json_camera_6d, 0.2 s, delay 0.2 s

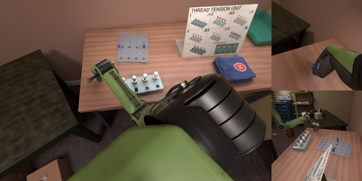R -230 -71 773, -7 51 86, -58 -72 38, 6, tips 15 32 124, 16 62 125, 7 44 67, -10 42 60. Base. Head -40 62. Camera 680, 0 -47 -88
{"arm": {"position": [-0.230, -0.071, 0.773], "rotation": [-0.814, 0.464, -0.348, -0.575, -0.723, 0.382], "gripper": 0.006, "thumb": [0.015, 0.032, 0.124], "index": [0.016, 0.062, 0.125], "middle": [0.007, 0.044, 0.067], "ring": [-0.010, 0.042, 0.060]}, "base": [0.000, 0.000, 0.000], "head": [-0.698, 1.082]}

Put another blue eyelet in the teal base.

{"arm": {"position": [-0.229, -0.071, 0.773], "rotation": [-0.895, 0.219, -0.388, -0.386, -0.816, 0.430], "gripper": 0.000, "thumb": [0.016, 0.036, 0.123], "index": [0.016, 0.058, 0.124], "middle": [0.007, 0.044, 0.067], "ring": [-0.010, 0.041, 0.060]}, "base": [0.000, 0.000, 0.000], "head": [-0.697, 1.082]}
